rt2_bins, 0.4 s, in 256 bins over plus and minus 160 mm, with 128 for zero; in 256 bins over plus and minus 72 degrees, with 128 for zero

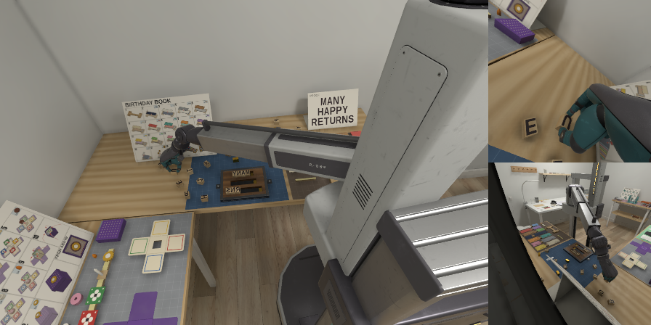R 523 680 52, 0 0 -100, 25 97 0, 6, tips 15 28 121, 15 65 122, 7 33 70, -8 28 65, -17 31 56. Base. Camera -271 419 848, 69 -6 -72, -17 -98 -8

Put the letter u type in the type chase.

0 99 75 152 128 128 167 255 128 128 128 128 128 128 128 128 128 128 128 128 128 128 128 128 128 128
